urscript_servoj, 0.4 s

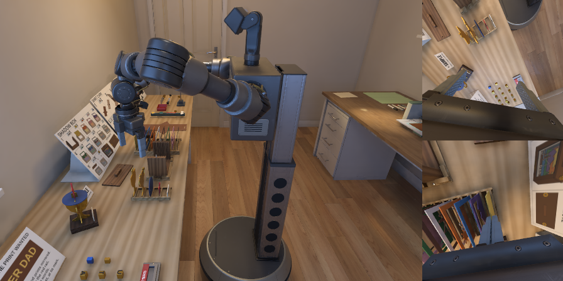R joints 94 12 -128 55 -60 24 -136, 660 -242 117, 0 0 -100, 100 7 0, 1. L joints 130 41 -124 112 -74 25 -153, 485 321 339, 0 0 -100, -77 63 0, 110. Torso joints 756. Base. Camera 187 1109 793, 2 -88 -47, -100 -3 1
servoj([1.6433, 0.2159, -2.2417, 0.9560, -1.0492, 0.4199, -2.3782]) # right
rq_move(253) # right
servoj([2.2691, 0.7106, -2.1570, 1.9545, -1.2950, 0.4380, -2.6773]) # left
rq_move(0) # left
set_torso([0.756])
set_base([0.000, 0.000, 0.0000])

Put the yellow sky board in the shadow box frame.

servoj([1.8017, 0.2398, -2.2175, 1.0443, -1.1556, 0.4829, -2.3741]) # right
rq_move(255) # right
set_base([0.000, 0.000, -0.0001])
